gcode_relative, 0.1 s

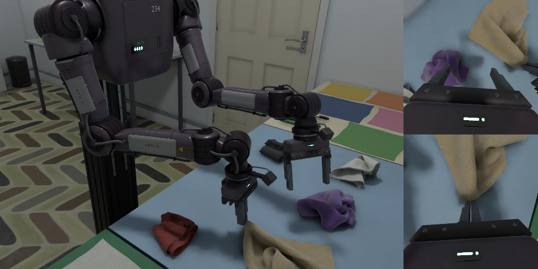R 536 -74 839, 16 0 -99, 6 -100 1, 3. L 642 82 918, 27 -16 -95, -64 -76 -6, 96. Base. Camera 853 -688 1425, -53 72 -45, 80 60 2

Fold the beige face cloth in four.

T1 G91 G1 X-14.3 Y1.5 Z0.6 A-0.2 B0.3 C-0.3 S5.6
T2 G91 G1 X-4.6 Y-0.8 Z-1.6 A0.4 B0.1 C-1.2 S92.4
